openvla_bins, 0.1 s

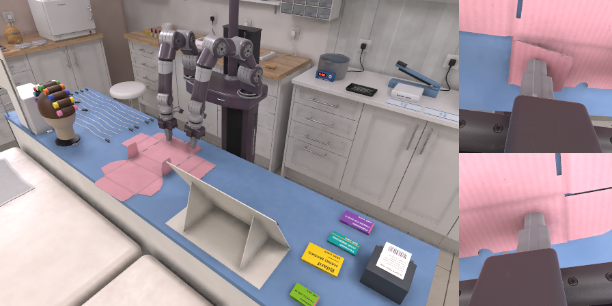R -318 -79 1596, -2 82 58, -83 -33 45, 0. L -181 -38 1513, -15 76 63, -82 -45 36, 0. Base. Camera 860, 2 -82 -57

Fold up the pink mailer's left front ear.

111 119 136 128 128 128 0 127 131 130 128 128 128 0 128 128 128
